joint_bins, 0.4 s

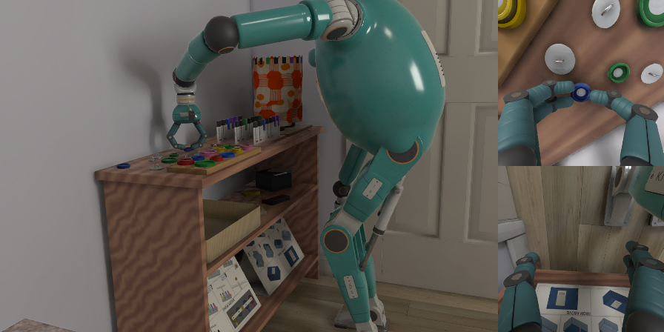R joints 12 6 -17 34 4 -23 -74, 108 -232 265, 0 1 -100, -3 100 1, 126, tips 0 -75 146, 12 74 147, -12 74 147. L joints 86 64 -80 91 -97 70 84, 527 261 735, 1 1 -100, 80 59 1, 20, tips 0 20 130, 12 -17 131, -12 -17 131. Torso joints 418. Base. Camera -175 1651 995, 33 -92 -20, -94 -33 -3

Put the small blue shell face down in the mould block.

128 128 128 128 128 128 128 255 128 128 128 128 128 128 128 128 128 120 172 134 163 137 126 103 10 128 128 128 128 128 128 128 128 128 128 128 128 128
